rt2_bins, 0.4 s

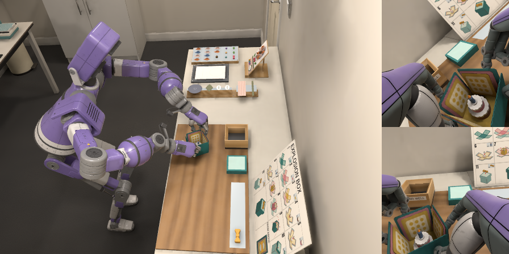R 562 -188 75, 21 58 -79, 94 -33 0, 19, tips 15 24 124, 15 71 125, 6 43 72, -10 40 65. L 596 -95 78, 4 -3 -100, -94 34 -5, 22, tips 15 -21 124, 15 -71 126, 6 -43 73, -10 -41 65. Base. Camera 690 -1234 1269, -8 70 -71, 100 2 -10

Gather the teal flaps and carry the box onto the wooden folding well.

0 129 130 128 128 128 128 207 128 128 128 128 128 128 128 128 128 128 128 128 127 126 128 128 128 128 198 128 128 128 128 128 128 128 128 128 128 128 128 128 128 128
